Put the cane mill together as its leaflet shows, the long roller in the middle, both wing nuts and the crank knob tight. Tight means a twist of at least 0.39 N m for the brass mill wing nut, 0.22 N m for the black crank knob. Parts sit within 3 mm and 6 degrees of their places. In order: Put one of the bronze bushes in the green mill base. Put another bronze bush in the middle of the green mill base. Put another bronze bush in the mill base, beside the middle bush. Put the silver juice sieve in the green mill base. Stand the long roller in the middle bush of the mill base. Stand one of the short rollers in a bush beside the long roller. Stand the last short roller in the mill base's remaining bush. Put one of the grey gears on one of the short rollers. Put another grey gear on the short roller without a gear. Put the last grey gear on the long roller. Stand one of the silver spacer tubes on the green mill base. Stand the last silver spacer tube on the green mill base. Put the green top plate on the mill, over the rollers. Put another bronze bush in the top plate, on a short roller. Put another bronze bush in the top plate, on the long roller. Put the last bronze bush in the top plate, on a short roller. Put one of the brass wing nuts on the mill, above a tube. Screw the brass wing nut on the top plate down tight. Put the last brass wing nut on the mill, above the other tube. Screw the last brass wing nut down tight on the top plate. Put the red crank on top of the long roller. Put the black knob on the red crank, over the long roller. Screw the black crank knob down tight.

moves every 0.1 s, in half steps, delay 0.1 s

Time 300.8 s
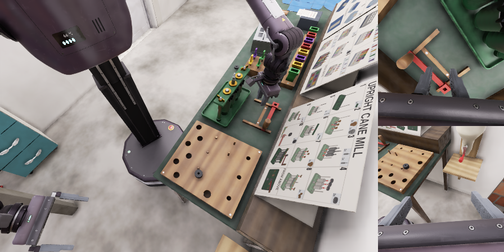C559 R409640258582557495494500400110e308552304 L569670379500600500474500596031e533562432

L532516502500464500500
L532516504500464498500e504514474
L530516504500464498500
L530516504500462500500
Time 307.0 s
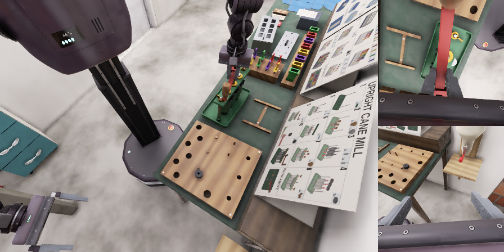C559 R409640258582557495494500400110e308552304 L532639386500600500407500536017e525533450

L500504502
hold
hold
hold
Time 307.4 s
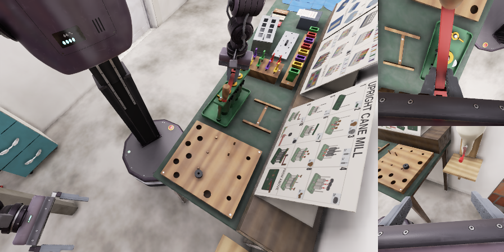C559 R409640258582557495494500400110e308552304 L532640386500600500407500536017e525533450

hold
L500500500498498502500
L502502498
L502506500498498500500
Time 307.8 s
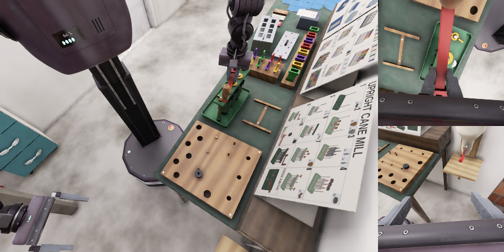C559 R409640258582557495494500400110e308552304 L533640386499600500407499536017e526533450

L500508502
L498508502
L498508502
L498508502
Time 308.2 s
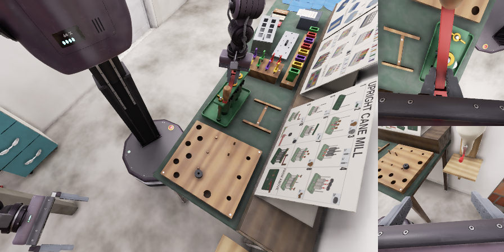C559 R409640258582557495494500400110e308552304 L533643386500600500406500535017e526534449

L498508500
L500508500
L500508500
L498508502
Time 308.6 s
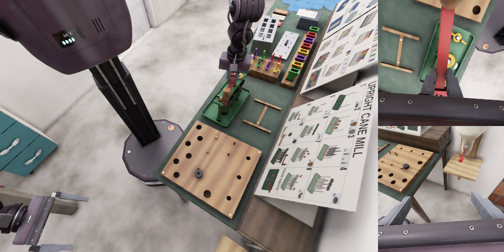C559 R409640258582557495494500400110e308552304 L533645386500600499406500535017e527536449

L498508502
L498508502
L498508502
L498508502
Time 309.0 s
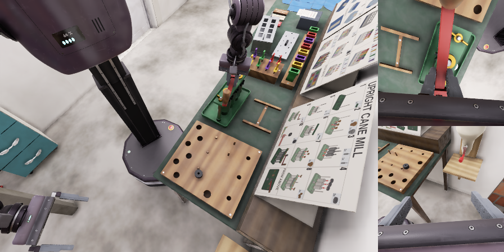C559 R409640258582557495494500400110e308552304 L533647386500600500406500535017e527537448

L498508500
L498508500
L498508502
L498506502
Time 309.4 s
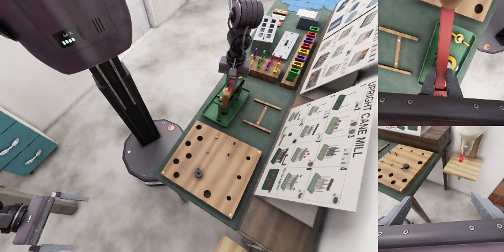C559 R409640258582557495494500400110e308552304 L533649386500600500406500535018e528538448

hold
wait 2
L500498502
hold
hold
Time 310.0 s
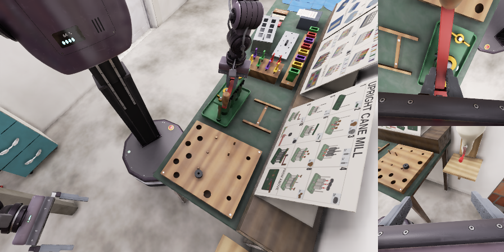C559 R409640258582557495494500400110e308552304 L533650386500600500406500535017e528538448

hold
L498500502500500500529
hold
hold
hold
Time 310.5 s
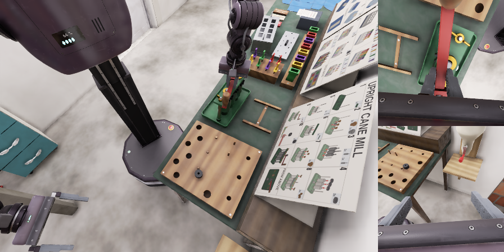C559 R409640258582557495494500400110e308552304 L533650386500600500406500535023e528539448

hold
hold
L500498502
L500492500
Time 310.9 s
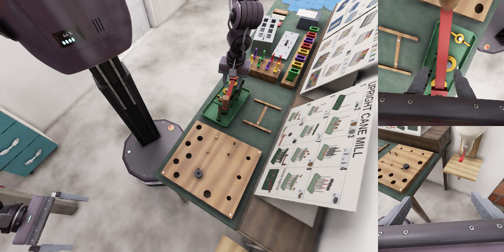C559 R409640258582557495494500400110e308552304 L533650386500600500406500535046e528538448

L498484500
L498474502
L496468504
L482466514
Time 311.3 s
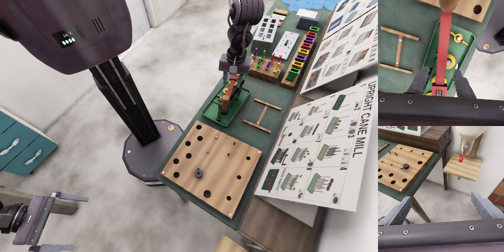C559 R409640258582557495494500400110e308552304 L532645386500600500406500535046e526535449

L466470522
L440486514498496500500
L418504496498490500500
L416516470500486500500
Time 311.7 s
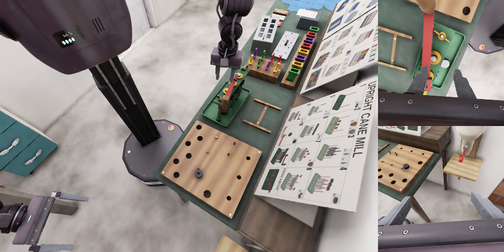C559 R409640258582557495494500400110e308552304 L520642388500600499405500532046e525531450

L422520444500484500500
L426522432500484502500
L430522430502484502500
L436518436500484500500
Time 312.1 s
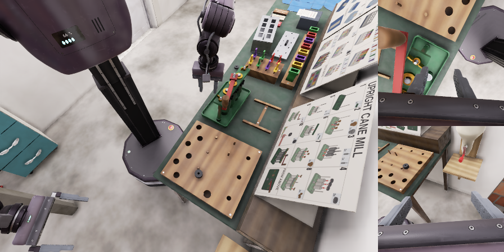C559 R409640258582557495494500400110e308552304 L504646374499600499402499520046e532556439

L442516442500486500500e510588416
L440518444500486500500e514550398
L436518436500484500500e514530378
L432520432500484500500e506522368
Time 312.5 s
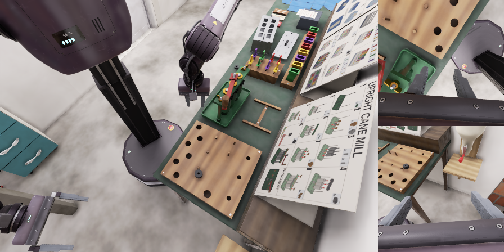C559 R409640258582557495494500400110e308552304 L490650360499600499400499508046e534570418

L430520430500482500500e496516366
L434520426500482500500e486506368
L446518420500484500500e478492374
L470514414500488500500e478474390
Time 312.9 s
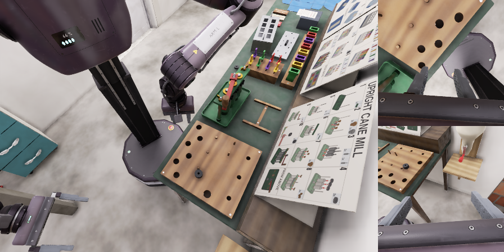C559 R409640258582557495494500400110e308551304 L477655343500600500400500495046e532571389

L502508410500492500500e482456412
L528504408e486444430
L546500410498498502500e488448448
L552500414e486472462
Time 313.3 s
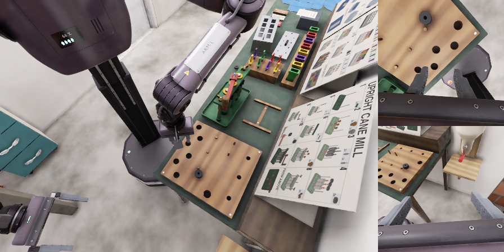C559 R409640258582557495494500400110e308552304 L481657322500600500400500491046e528561373

L554502416e480490464
L548522428
L534556444
L522584466
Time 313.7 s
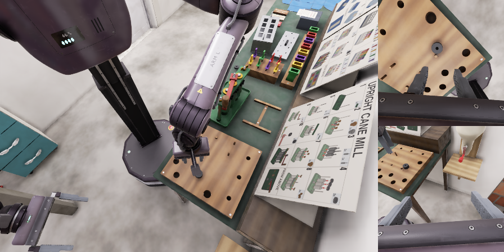C559 R409640258582557495494500400110e308551304 L491663306499600500400499491046e523562365

L512592486
L504580496
L500556504
L498532504
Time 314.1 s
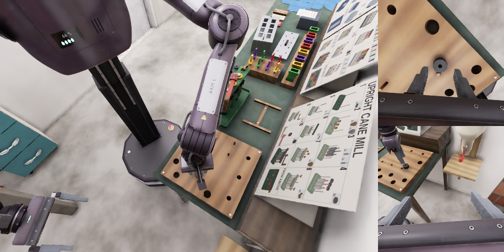C559 R409640258582557495494500400110e308551305 L493680303499600500400499491046e517571362

L498512504
hold
hold
hold
hold
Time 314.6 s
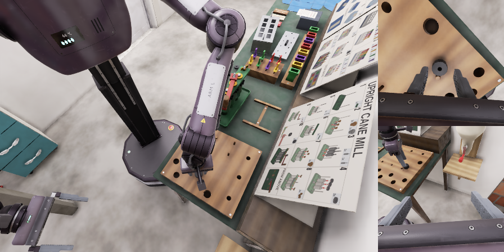C559 R409640258582557495494500400110e308551304 L493681303499600499400499491046e517572362

hold
L502500504
hold
L502500504
L502498504
hold
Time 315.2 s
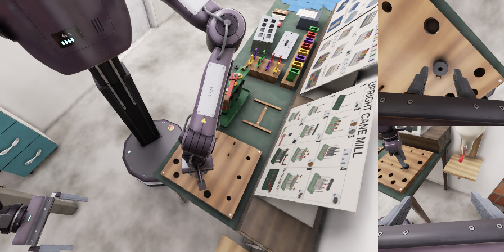C559 R409640258582557495494500400110e308551304 L493681303499600499400499491046e517572362

hold
L500506504
L500516506500502498500
L500526506
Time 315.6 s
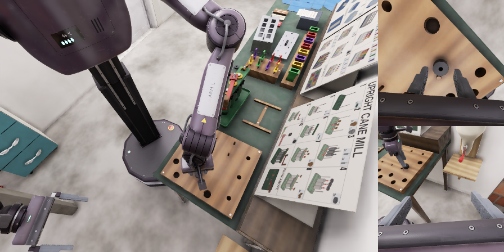C559 R409640258582557495494500400110e308551304 L493683304500600500400500492046e516573362

L500532504
L502530504
L502520502
L500510502
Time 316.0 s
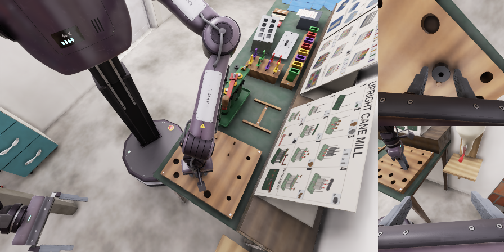C559 R409640258582557495494500400110e308551304 L493690304500600500400500492046e514576361

hold
hold
hold
R500498502500500500460 L502498502500500500475
R500498502500500500460
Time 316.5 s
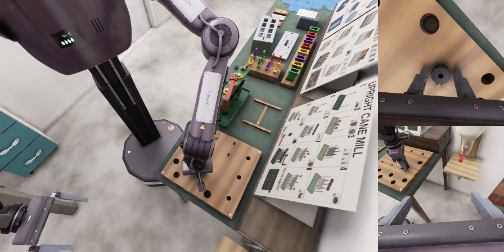C559 R409640258582557495494500400110e308551304 L493690304500600500400500492046e513577361

R502498504500500500460
R502498504
R500498502500500500460
R500498502500500500460
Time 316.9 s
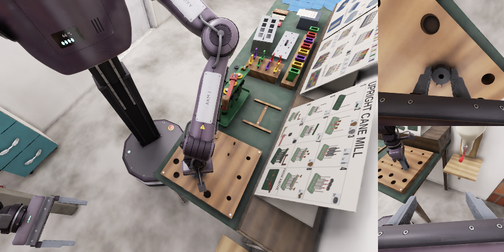C559 R409640258582557495494500400076e308551304 L493690304500600500400500492032e513577361

R500498504500500500468
hold
hold
hold
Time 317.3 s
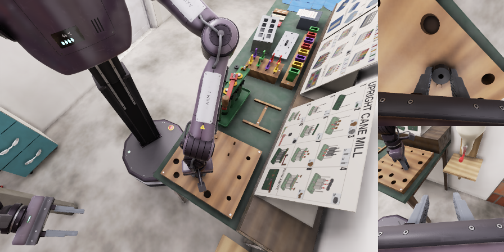C559 R409640258582557495494500400044e308551305 L493690304500600500400500492032e513577361

L500492504
L500478504
L500460502
L500444504
R506498506 L500426510
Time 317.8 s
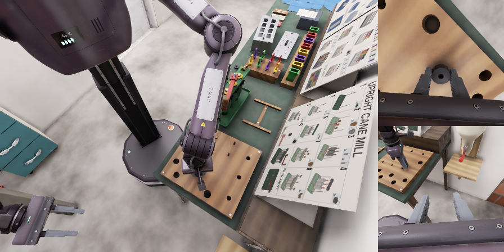C559 R409640258582557495494500400044e308551305 L493684304500600500400500492032e517573363

R516496516498498500500 L498408516e534452514
R532492534498494498500 L496402528e536448520
R552488554500492498500 L494404546e536454530
R566488570500490498500 L492420566
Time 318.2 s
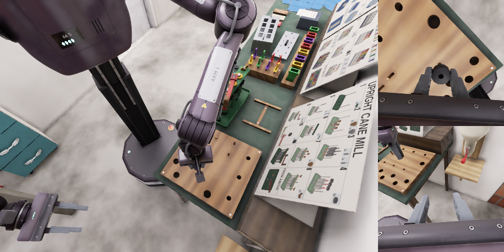C559 R414639263583556497497500400044e309552304 L492664308501600499400500492032e526562369

R572486576500490498500 L488446588
R576486578500490498500 L488470602502498502500
R576486578500490498500 L492486608502494500500
R574486578502488498500 L500492608502488500500
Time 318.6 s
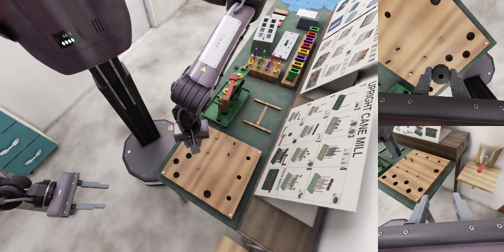C559 R430636279583555504505500400044e313557300 L490653327500600499400500491032e534559384

R574486576502488496500 L512490606500480502500e526486590
R574486576500488496500 L524484600500474502500
R574486578500490498500 L536480590500468500500
R574486578500490498500e554536468 L542480576502464500500
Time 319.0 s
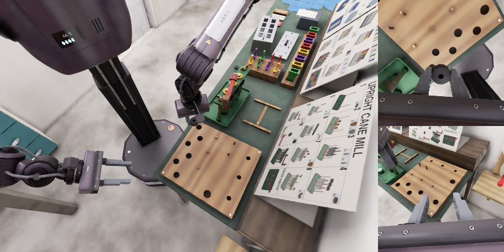C559 R447634296584553512514501401044e321565294 L494650350500600499403500475032e538556406

R574488578500488496500 L546478562502462500500
R574488576500488496500 L548478550500462500500
R572488576500490498500 L546478546500464500500
R572486576500490498500 L546478548500464500500
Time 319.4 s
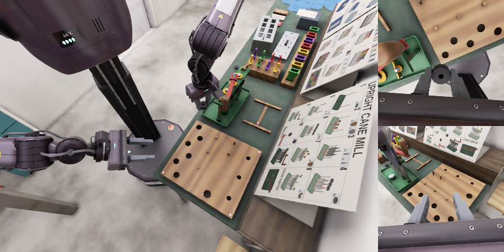C559 R464631313584551519522500402044e335575289 L504646362500600500415500448032e537551425

R572486576500488498500e582538482 L546478548500464500500
R572486576500488496500e588532486 L548476546500462500500
R572486576502490496500e590532492 L548476546502462500500
R570486574502490498500 L546478546502464498500
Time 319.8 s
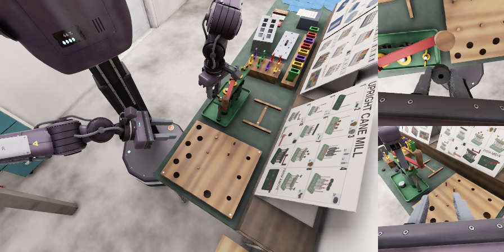C559 R480628330583549526530500405044e354583286 L515641373500600500433500426032e531547442

R570486574500488498500 L548478548500464498500
R572490572500490496500 L552476550500464500500
R576500570500492496500e596524520 L556478554500462500500
R576512562500494498500e594520526 L564482554500468500500
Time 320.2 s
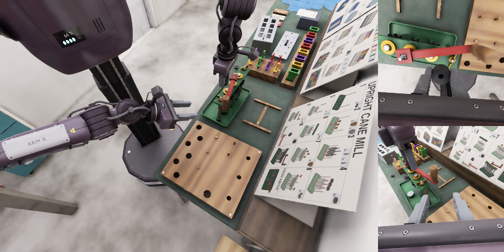C559 R497627346582547533538500407044e375589289 L527636384500600500456500410032e523545455

R572524546500496500500e584518532 L572488554500478500500
R564534536e570518536 L562500546500488500500
R554534528502500498500e556516534 L536514526
R546532522504500496500 L512518510502500498500
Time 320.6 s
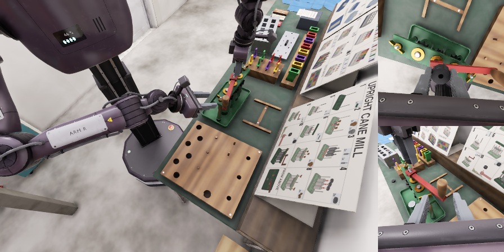C559 R513632356581547536540500408044e391593296 L541636394499600500470499405032e518543460

R540532516506500496500 L500510502
R536532516508500496500
R536532518508500494500
R534530516506500494500
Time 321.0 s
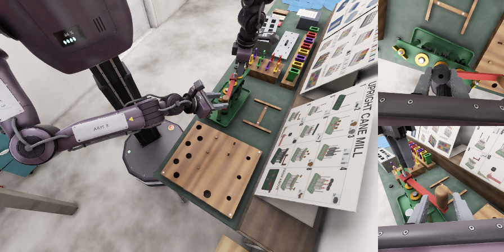C559 R523640360582543538541504409044e398597304 L542638395500600501469501405032e519543460

R526524512
R516514508502502498500
hold
hold
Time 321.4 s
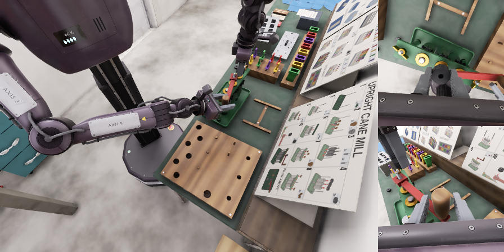C559 R529645363583540539540505409044e402598308 L542638395500600500470500405032e519543460

hold
R498498500
hold
hold
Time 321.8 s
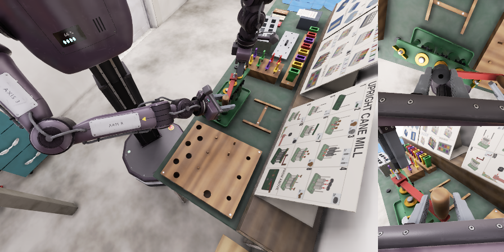C559 R529645362583540539540505409044e402598308 L542638395500600500469500405032e519543460

L496498500
L494498498
hold
hold
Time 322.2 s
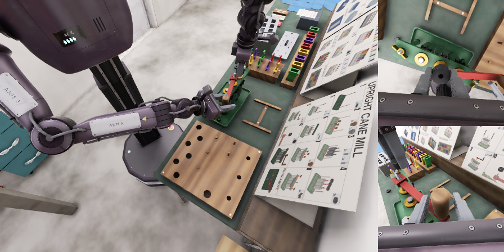C559 R529644363583540539540505409044e402598308 L542638394500600500469500405032e519543459

hold
L496498502
L492498504
L486498504
L486498504
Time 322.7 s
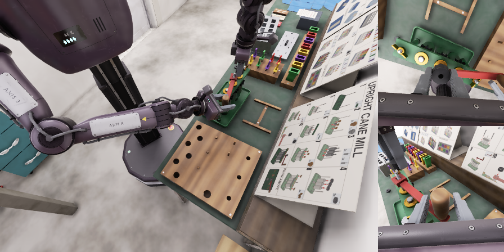C559 R529645363583540539540505409044e402598308 L540638395500600500469500405032e519543460

L486498504
L486498504498500498500
L486498504
L488498504
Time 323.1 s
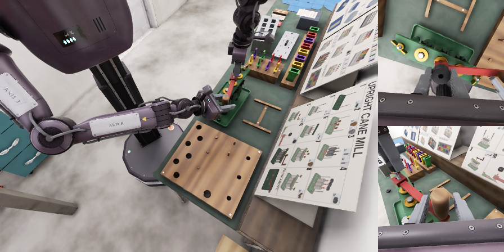C559 R529645362583540539540505409044e402598308 L538638395501600500469500405032e517543462

L490500504
L492500504
L494500502
L496502500
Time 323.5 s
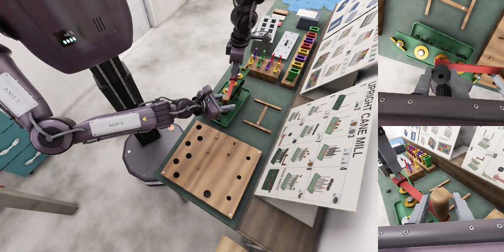C559 R529645362583540539540505409044e402598308 L537638396501600500470500405032e516543462

L496506500
L498508502
L498508502
L498508500
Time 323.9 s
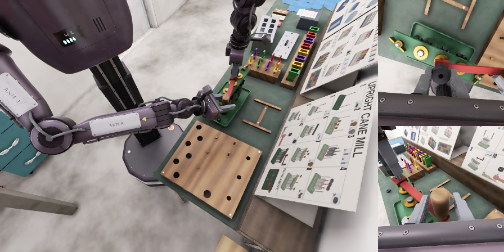C559 R529645362583540539540505409044e402598308 L537640396501600500469500405032e517543462

L498510500
L498510500
L496508500
L498498500
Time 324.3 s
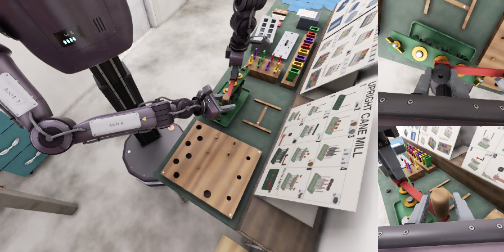C559 R529644363583540539540505409044e402598308 L537642396501600500469500405032e518543461

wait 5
R498498500500500500460
R498498500500500500460
R496498500500500500460 L498498502
R496498502
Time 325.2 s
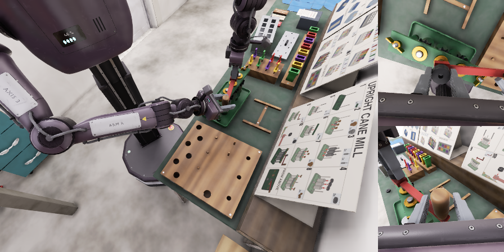C559 R529644362583540539540505409037e402598308 L537642396501600500469500405032e518543461

R498498502500500500470
hold
hold
R498494502496500500500
